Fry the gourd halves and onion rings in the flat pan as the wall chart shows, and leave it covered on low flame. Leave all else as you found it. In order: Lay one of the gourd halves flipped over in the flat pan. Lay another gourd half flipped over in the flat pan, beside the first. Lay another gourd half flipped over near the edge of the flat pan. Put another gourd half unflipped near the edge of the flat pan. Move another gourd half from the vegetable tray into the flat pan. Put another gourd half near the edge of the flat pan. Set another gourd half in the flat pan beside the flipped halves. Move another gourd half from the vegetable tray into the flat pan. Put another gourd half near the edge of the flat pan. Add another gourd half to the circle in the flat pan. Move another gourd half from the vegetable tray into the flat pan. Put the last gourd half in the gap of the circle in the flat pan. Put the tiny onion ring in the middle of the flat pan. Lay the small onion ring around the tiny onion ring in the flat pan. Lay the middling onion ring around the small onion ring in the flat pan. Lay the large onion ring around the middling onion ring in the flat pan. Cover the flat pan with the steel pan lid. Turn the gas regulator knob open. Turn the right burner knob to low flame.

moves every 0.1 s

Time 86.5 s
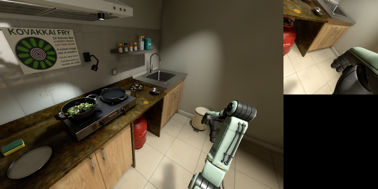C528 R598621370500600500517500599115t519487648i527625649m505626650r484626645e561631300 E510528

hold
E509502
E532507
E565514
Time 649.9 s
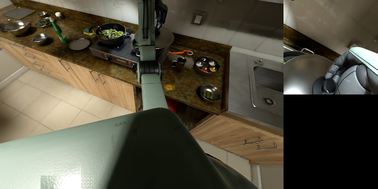C558 R521587425500600500562500579031t520531648i530580650m508582649r487552568e509588335 E576558

B527502536
B523501530
B519501524
R501498499 B514501521
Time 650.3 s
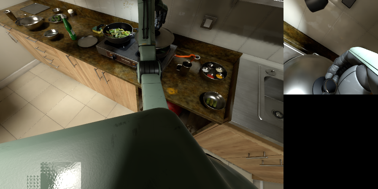C558 R521587425500600500562500579031t520531648i530580650m508582649r487552568e509588335 E576558

B510501516
R500499499 B506501509
R500499499
hold
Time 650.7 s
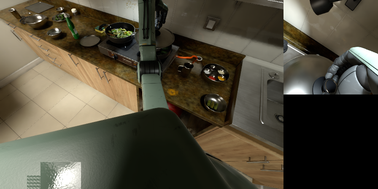C558 R522587425500600500562500579031t520531648i530580650m508582649r487552568e509588335 E576558

hold
hold
hold
hold
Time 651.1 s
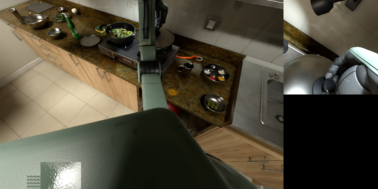C558 R522587425500600500562500579031t520531648i530580650m508582649r487552568e509588335 E576558

hold
R504511511500503500500
R509523523500506500500
R512530528500507500500
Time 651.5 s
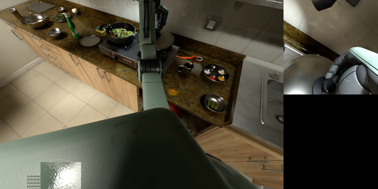C558 R524593432500600500566500575031t520531648i530580650m508582649r487552568e510586336 E576558

R512531529500507500500
R510529524501506500500t501522494
R508526517501504500500
R505523510501503500500
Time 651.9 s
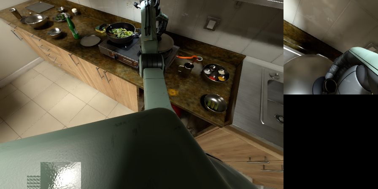C558 R528606441500600499572501570031t520531648i530580650m508582649r487552568e511580337 E576558

R503519504
R501515501
R500509500
R500504499
